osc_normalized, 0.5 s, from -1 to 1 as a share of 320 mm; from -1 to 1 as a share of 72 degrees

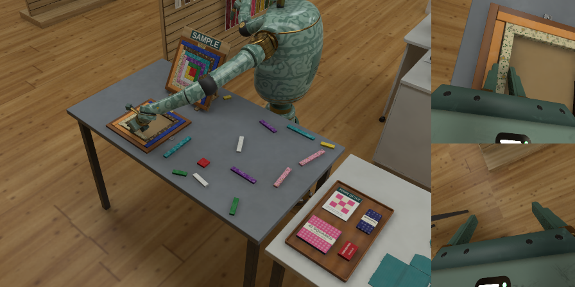R 492 -516 154, 33 -19 -93, -43 -90 3, 110. L 539 638 37, 58 -16 -80, -26 -96 0, 20. Base. Camera -471 1832 1313, 32 -67 -67, -90 -43 0

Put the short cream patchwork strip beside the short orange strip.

[0.000, 0.000, 0.000, 0.000, 0.000, 0.000, -1.00, -0.004, 0.008, -0.008, 0.000, -0.006, 0.000, 0.36, 0.000, 0.000, 0.000]
